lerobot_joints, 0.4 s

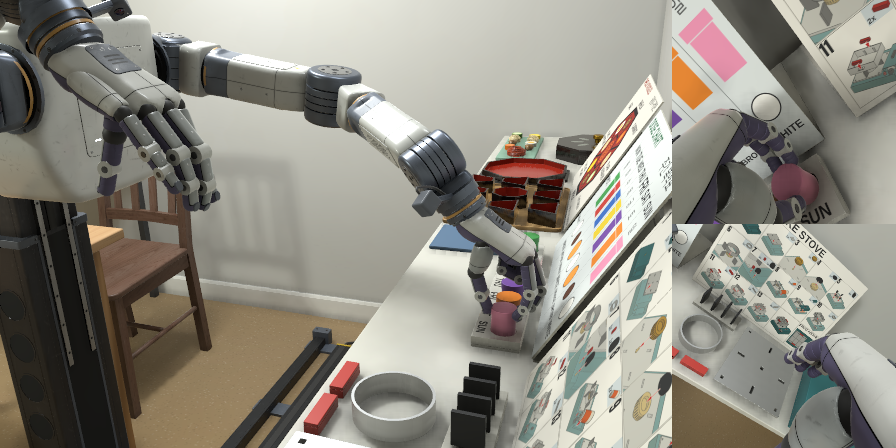R joints 86 80 -59 126 -101 86 -136, 460 -333 301, 0 0 -100, 100 0 0, 96, tips 15 -12 123, 21 106 124, 4 106 125, -13 107 122, -28 104 102. L joints 80 5 -94 50 54 -56 58, 743 5 53, 0 -1 -100, -100 0 0, 26, tips 15 -27 124, 25 -67 125, 7 -69 124, -10 -42 56, -22 -42 51. Torso joints 686. Base. Camera 848 -796 459, -38 87 -33, 92 38 -5
{"right_j1.pos": 85.5, "right_j2.pos": 79.9, "right_j3.pos": -58.7, "right_j4.pos": 125.7, "right_j5.pos": -101.1, "right_j6.pos": 86.1, "right_j7.pos": -135.8, "right_grip.pos": 100, "right_thumb_x.pos": 15.0, "right_thumb_y.pos": -12.0, "right_thumb_z.pos": 123.1, "right_index_x.pos": 21.1, "right_index_y.pos": 105.7, "right_index_z.pos": 124.2, "right_middle_x.pos": 3.9, "right_middle_y.pos": 106.3, "right_middle_z.pos": 125.3, "right_ring_x.pos": -12.5, "right_ring_y.pos": 106.7, "right_ring_z.pos": 121.6, "right_little_x.pos": -28.1, "right_little_y.pos": 104.4, "right_little_z.pos": 102.2, "left_j1.pos": 79.9, "left_j2.pos": 4.9, "left_j3.pos": -93.9, "left_j4.pos": 50.0, "left_j5.pos": 54.2, "left_j6.pos": -56.2, "left_j7.pos": 58.2, "left_grip.pos": 27, "left_thumb_x.pos": 15.0, "left_thumb_y.pos": -27.2, "left_thumb_z.pos": 123.7, "left_index_x.pos": 25.2, "left_index_y.pos": -67.4, "left_index_z.pos": 124.7, "left_middle_x.pos": 6.9, "left_middle_y.pos": -69.5, "left_middle_z.pos": 124.4, "left_ring_x.pos": -10.4, "left_ring_y.pos": -42.5, "left_ring_z.pos": 56.0, "left_little_x.pos": -22.0, "left_little_y.pos": -41.9, "left_little_z.pos": 51.1, "t1.pos": 686.4, "forward.pos": 0.0, "left.pos": 0.0, "turn_left.pos": 0.0}

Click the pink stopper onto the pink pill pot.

{"right_j1.pos": 85.5, "right_j2.pos": 79.9, "right_j3.pos": -58.7, "right_j4.pos": 125.7, "right_j5.pos": -101.1, "right_j6.pos": 86.1, "right_j7.pos": -135.7, "right_grip.pos": 100, "right_thumb_x.pos": 14.9, "right_thumb_y.pos": -12.0, "right_thumb_z.pos": 123.1, "right_index_x.pos": 21.1, "right_index_y.pos": 105.6, "right_index_z.pos": 124.3, "right_middle_x.pos": 3.9, "right_middle_y.pos": 106.3, "right_middle_z.pos": 125.3, "right_ring_x.pos": -12.6, "right_ring_y.pos": 106.7, "right_ring_z.pos": 121.6, "right_little_x.pos": -28.1, "right_little_y.pos": 104.3, "right_little_z.pos": 102.2, "left_j1.pos": 79.2, "left_j2.pos": 4.6, "left_j3.pos": -94.0, "left_j4.pos": 49.2, "left_j5.pos": 53.8, "left_j6.pos": -55.5, "left_j7.pos": 58.1, "left_grip.pos": 12, "left_thumb_x.pos": 19.4, "left_thumb_y.pos": -65.4, "left_thumb_z.pos": 106.7, "left_index_x.pos": 21.5, "left_index_y.pos": -47.8, "left_index_z.pos": 118.0, "left_middle_x.pos": 5.8, "left_middle_y.pos": -50.0, "left_middle_z.pos": 116.6, "left_ring_x.pos": -10.6, "left_ring_y.pos": -42.7, "left_ring_z.pos": 55.7, "left_little_x.pos": -21.3, "left_little_y.pos": -41.1, "left_little_z.pos": 51.6, "t1.pos": 686.5, "forward.pos": 0.0, "left.pos": 0.2, "turn_left.pos": 0.0}
